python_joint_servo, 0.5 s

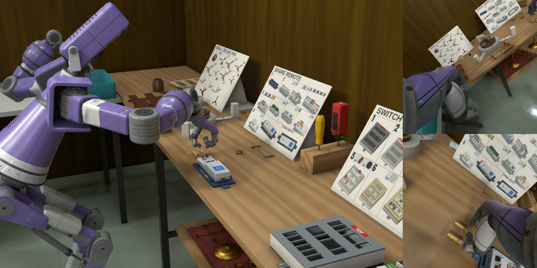R joints 116 62 -81 112 67 -75 51, 533 -236 30, -19 0 -98, 98 2 -19, 9, tips 17 29 106, 18 63 108, 6 44 74, -10 41 66. L joints 148 135 -61 130 113 -97 -4, 199 440 202, 0 0 -100, -100 9 0, 8, tips 18 -30 106, 18 -64 108, 6 -43 74, -10 -41 66. Torso joints 285. Base. Camera -70 -1825 696, 33 88 -34, 93 -36 -3
right.servo_j([2.030, 1.081, -1.415, 1.958, 1.166, -1.317, 0.884])
right.gripper.move(0.009)
right.move_thumb(0.017, 0.029, 0.106)
right.move_index(0.018, 0.063, 0.108)
right.move_middle(0.006, 0.044, 0.074)
right.move_ring(-0.010, 0.041, 0.066)
left.servo_j([2.575, 2.354, -1.060, 2.265, 1.976, -1.700, -0.078])
left.gripper.move(0.008)
left.move_thumb(0.018, -0.030, 0.106)
left.move_index(0.018, -0.064, 0.108)
left.move_middle(0.006, -0.043, 0.074)
left.move_ring(-0.010, -0.041, 0.066)
torso.move(0.285)
base.move(0.000, 0.000, 0.000)

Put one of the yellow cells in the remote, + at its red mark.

right.servo_j([2.004, 1.058, -1.425, 1.943, 1.137, -1.294, 0.891])
right.gripper.move(0.008)
right.move_thumb(0.018, 0.031, 0.107)
right.move_index(0.018, 0.064, 0.108)
right.move_ring(-0.010, 0.041, 0.067)
left.move_index(0.017, -0.064, 0.108)
left.move_middle(0.006, -0.043, 0.075)
left.move_ring(-0.010, -0.040, 0.065)
